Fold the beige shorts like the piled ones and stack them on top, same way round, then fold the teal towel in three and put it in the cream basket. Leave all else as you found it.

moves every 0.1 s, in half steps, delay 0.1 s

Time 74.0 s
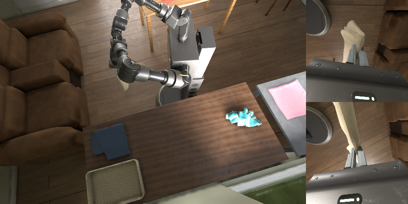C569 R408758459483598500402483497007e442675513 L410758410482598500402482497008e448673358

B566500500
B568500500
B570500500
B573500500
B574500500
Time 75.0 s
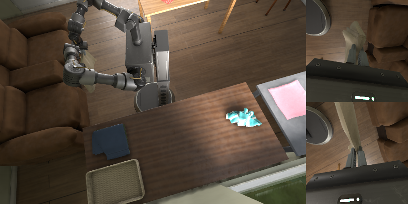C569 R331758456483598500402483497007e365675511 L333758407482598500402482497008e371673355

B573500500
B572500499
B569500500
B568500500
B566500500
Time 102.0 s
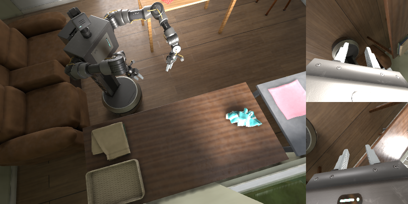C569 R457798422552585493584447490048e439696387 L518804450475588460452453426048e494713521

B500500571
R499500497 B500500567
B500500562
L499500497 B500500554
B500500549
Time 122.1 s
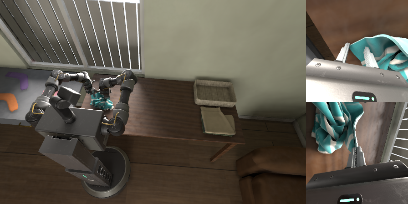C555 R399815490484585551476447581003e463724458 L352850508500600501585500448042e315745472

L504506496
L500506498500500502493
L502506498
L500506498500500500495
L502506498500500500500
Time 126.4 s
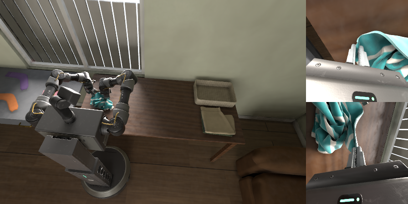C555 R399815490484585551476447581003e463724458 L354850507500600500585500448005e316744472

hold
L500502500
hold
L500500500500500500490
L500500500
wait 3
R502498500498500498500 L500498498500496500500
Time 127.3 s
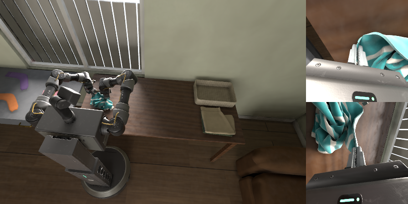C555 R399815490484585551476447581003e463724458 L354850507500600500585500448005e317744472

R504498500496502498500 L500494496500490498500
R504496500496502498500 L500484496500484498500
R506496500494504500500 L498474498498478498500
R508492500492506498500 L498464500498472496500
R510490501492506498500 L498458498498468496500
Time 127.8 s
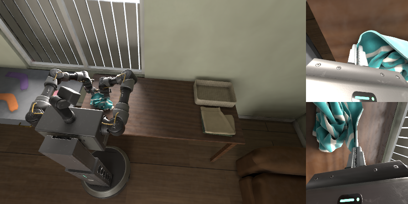C555 R401814490486587548477450584003e463723458 L354846506502600500591498460005e314743472

R510488501492506498500 L500454496498464496500
R512488499492506498500 L500452496498462496500
R514486499490506497500 L500452496498462496500
R516486501490508497500 L500452496498462496500
R516484501490508499500 L500452496498460496500
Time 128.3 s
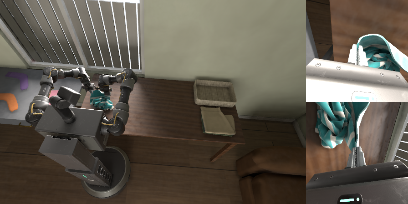C555 R404811490491590542481457588003e463719457 L354834505505600500599495491005e307737472

R514482499490508501500 L502454496498460494500
R514480499490508503500 L502456494496460494500
R514480499492508506500 L504458492498462496500
R514478499492508508500 L506460492498462496500
R516476499492508508500 L509460490498462496500
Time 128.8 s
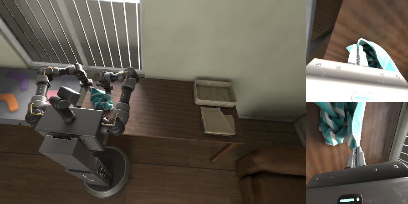C555 R408806490491593534490465593003e469716455 L354821504510599502595490529004e300732470

R516474501492508508500 L509460490498460496500
R516474499490508507500 L511460491498462496500e488478495
R516472499490508507500 L511458491498460494500
R518470499492508508500 L511456491498462494500e490470493
R518468499492508506500 L511454491498462494500e496464494
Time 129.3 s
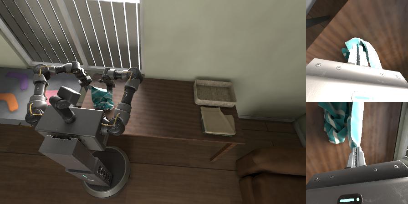C555 R411799490487595528497471596003e475713453 L357812501513599504581487558004e297728469

R518466497492508506500 L513452491498462496500e496466494
R518464497492506504500 L513450489498460496500e494462492
R520462499492506502500 L513448489496460494500e497456490
R520458499492504502500 L515442489496462494500e499458490
R520456499494504502500 L515442489496462494500e497464490
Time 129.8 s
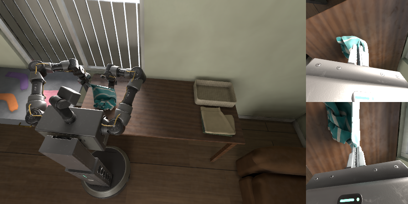C555 R416790490485596522504478597002e480708450 L360798499516598507555485582004e296718467

R522452499494506500500 L517438487496460494500e501458488
R522450499492506500500 L517438487496460494500e505450486
R520452499492504502500 L517440487496464494500e507454486
R520454499494504502500 L517444489498468494500e507464488
R518460499496504500500 L515452491498472496500e507464486
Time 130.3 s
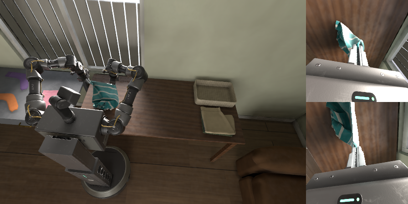C555 R422778490484597517508484598002e483701446 L364783496518598510524485596004e296707464

R516466499496504500500 L512460493498478496500e509460484
R510476499 L508470494498484498500e509470488
R506484500 L504480496498488498500e504484494
R504492500 L502490498
hold
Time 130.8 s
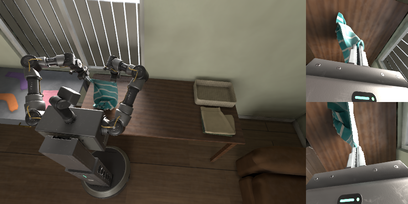C555 R425771489484598516510486598002e485697443 L367775494519597512509486599004e298699461

hold
R500500500498500500500 L500500500
hold
hold
hold
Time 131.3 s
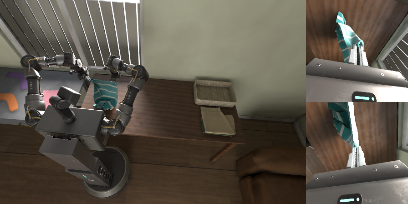C555 R425771490484598515510487599002e485697443 L367775494519597512509486599004e298699461

hold
hold
hold
hold
hold
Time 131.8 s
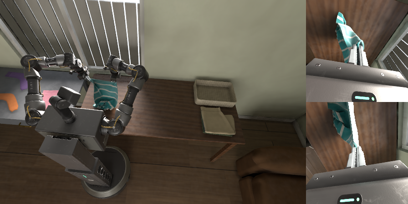C555 R425771490484598515510487599002e485697443 L367775494519597512509486599004e298699461

R500496498 L500498500
R500490498e498484498 L500490500e500490500
R500480500e498472498 L500478500e500478500
R500468500e498464500 L498466500e500466500
R500458498e500460500 L498458498e500460500
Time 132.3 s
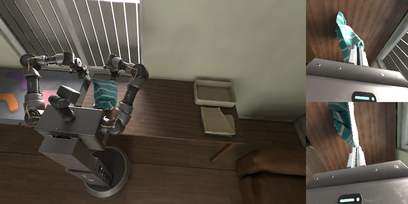C555 R425768490484598515510487599002e485694442 L367772494519597512509486599004e298697461

R500448498e500452498 L500448500e500452498
R502444498e498450498 L500444500e502450498
R502448500e498452498 L500450500e502452498
R500454500e498456500 L500454500e500456500
R500458500e498456500 L498458500e500458500
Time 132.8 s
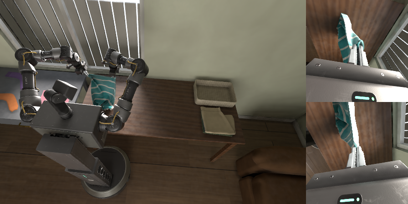C555 R425755489484598515510487599002e485682442 L367759494519597512509486599004e298685460

R500460500e500458500 L498458500e500458500
R500458500e500458500 L500458500e500458500
R500458498e500458500 L500458500e502458500
R500456498e500456500 L500456500e500456500
R500456498e500456500 L500456498e500456500
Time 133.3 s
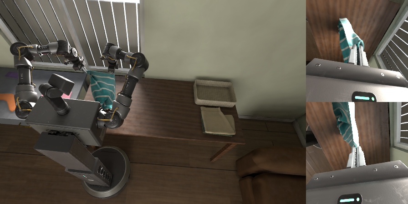C555 R425744489484598515510487599002e485671442 L367748494519597512509486599004e298674460

R500454500e500456500 L500454500e500456500
R500460500e500458500 L498460500e500458500
R500458500e500458500 L498458500e500458500
R502458500e500458500 L500458500e500458500
R502458500e500458500 L500458500e500458500
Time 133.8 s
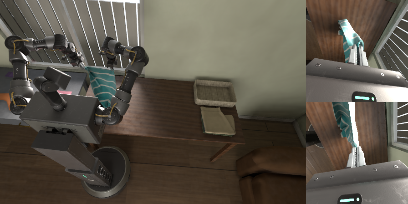C555 R425732490484598515510487599002e485658442 L367736494519597512509486599004e298661460

R500460498e500458500 L500458498e500458500
R500458498e500458500 L500458498e500458500
R500460500e500460502 L500460500e500460502
R500468500e500464504 L498468500e500464504
R500480500e500474502 L498478500e500474504
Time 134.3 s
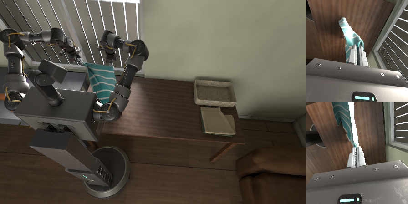C555 R425723490484598515510487599002e485650442 L367726494519597512509486599004e298652461

L500492500500498500500
hold
hold
hold
R500496498
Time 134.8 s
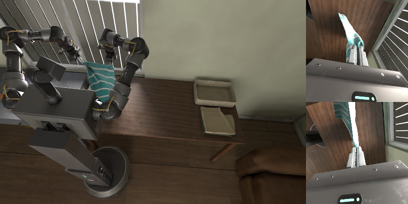C555 R425721490484598515510487599002e485647443 L367725494519597512508486599004e298649461

L498498498
hold
hold
hold
hold
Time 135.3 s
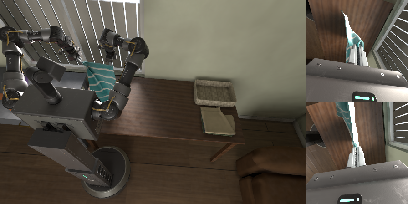C555 R425721489484598515510487599002e485646442 L367725494519597512508486599004e298649461

hold
hold
hold
hold
hold
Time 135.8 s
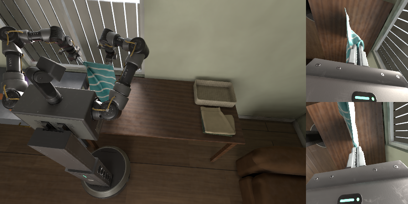C555 R425721489484598515510487599002e485646442 L367725494519597512508486599004e298649461

hold
hold
hold
hold
hold
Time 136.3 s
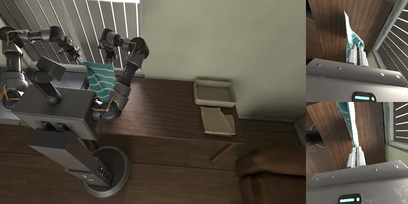C555 R425721489484598515510487599002e485646442 L367725494519597512508486599004e298649461

hold
hold
hold
hold
hold
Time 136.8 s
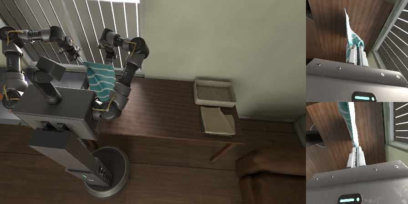C555 R425721490484598515510487599002e485646442 L367725494519597512508486599004e298649461

hold
R500498500 L500496500502506502500
R500494500 L500494502504514502500
R502490502 L500490504504524504500
R502488502 L500488504506532504500
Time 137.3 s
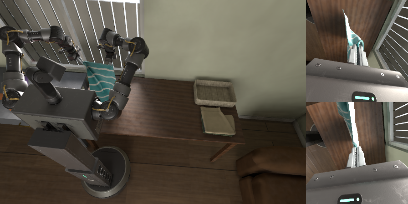C555 R425720490484598515510487599002e485646442 L367724495518597512515485598004e298649461

R500486504 L502486504508536504500
R500486504 L502486506508538504500
R500486504 L500486506508540504500
R500488506 L500488506508540504500
R500488506502502500500 L502488508508540506500
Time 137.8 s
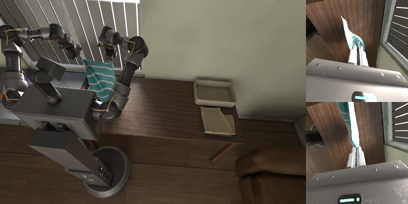C555 R425717491484598515510487599002e484644442 L367721496519598512547480586004e299646460

R502490506 L502488508508540506500
R502490506 L502488508508540504500e506482492
R502490506e492486496 L500490508508540504500
R500490508e490480491 L499490510510538505500
R499490510502500500500e490482491 L499490510510538507500
